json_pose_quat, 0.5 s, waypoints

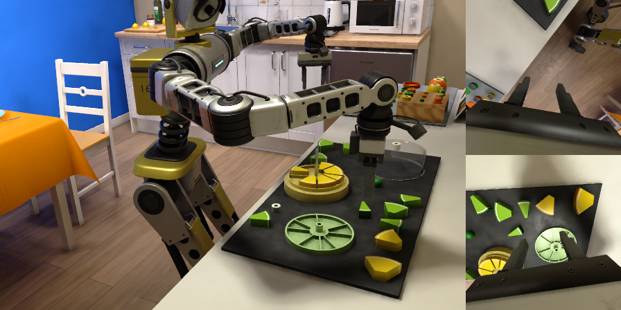R 524 -313 961, -1 0 -100, -7 -100 0, 64. L 344 370 996, 0 0 -100, -98 -21 0, 53. Base. Camera 480 -1226 1411, -25 89 -39, 97 25 -5
{"right": {"position": [0.524, -0.313, 0.961], "rotation": [0.000, -0.999, 0.033, 0.003], "gripper": 0.064}, "left": {"position": [0.344, 0.370, 0.996], "rotation": [0.002, 0.778, -0.628, -0.001], "gripper": 0.053}, "base": [0.000, 0.000, 0.000]}

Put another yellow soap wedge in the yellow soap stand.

{"right": {"position": [0.551, -0.430, 0.910], "rotation": [-0.003, -0.997, 0.079, -0.001]}, "left": {"rotation": [0.002, 0.778, -0.628, -0.002]}}
